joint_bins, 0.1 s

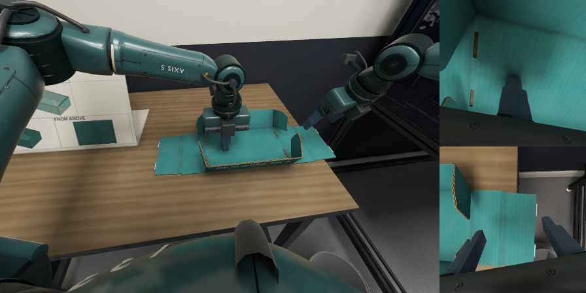R joints 120 47 -124 100 102 -55 18, 539 -210 876, 33 20 -92, 49 -87 -1, 83. L joints 106 18 -111 92 -75 74 -97, 464 48 815, 0 0 -100, 25 -97 0, 0. Torso joints 249. Base. Head 8 46. Camera 108 12 1178, 69 10 -71, 14 -99 0

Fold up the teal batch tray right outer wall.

123 128 127 130 116 132 149 208 128 128 128 128 128 128 128 0 129 128 128 128 128 128
